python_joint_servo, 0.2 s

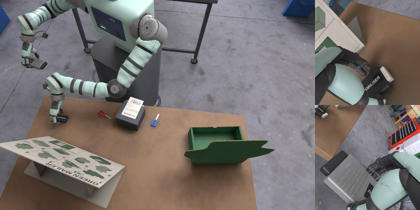R joints 9 55 2 134 81 -100 54, 402 -300 136, 0 0 -100, 97 26 0, 53, tips 13 5 105, 17 70 105, 3 70 105. L joints 61 7 -57 72 50 -115 128, 536 -25 20, 0 0 -100, -90 -43 0, 48, tips 13 -10 104, 18 -70 106, 3 -70 105. Torso joints 252. Base. Camera 709 649 1023, -45 -25 -86, -55 83 4
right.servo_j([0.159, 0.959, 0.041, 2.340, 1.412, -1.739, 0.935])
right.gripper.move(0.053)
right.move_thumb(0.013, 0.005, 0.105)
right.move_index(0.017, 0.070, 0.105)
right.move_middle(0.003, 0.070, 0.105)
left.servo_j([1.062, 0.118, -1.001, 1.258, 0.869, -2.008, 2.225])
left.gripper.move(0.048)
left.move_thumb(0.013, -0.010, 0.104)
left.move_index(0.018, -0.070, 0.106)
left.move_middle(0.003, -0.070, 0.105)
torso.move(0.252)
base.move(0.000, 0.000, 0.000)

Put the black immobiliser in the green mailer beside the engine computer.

right.servo_j([0.159, 0.960, 0.041, 2.341, 1.414, -1.739, 0.936])
right.gripper.move(0.038)
right.move_thumb(0.014, 0.029, 0.102)
right.move_index(0.017, 0.056, 0.104)
right.move_middle(0.003, 0.062, 0.103)
left.servo_j([1.057, 0.116, -1.014, 1.240, 0.850, -1.975, 2.218])
left.gripper.move(0.034)
left.move_thumb(0.013, -0.014, 0.104)
left.move_index(0.018, -0.060, 0.106)
left.move_middle(0.003, -0.063, 0.105)
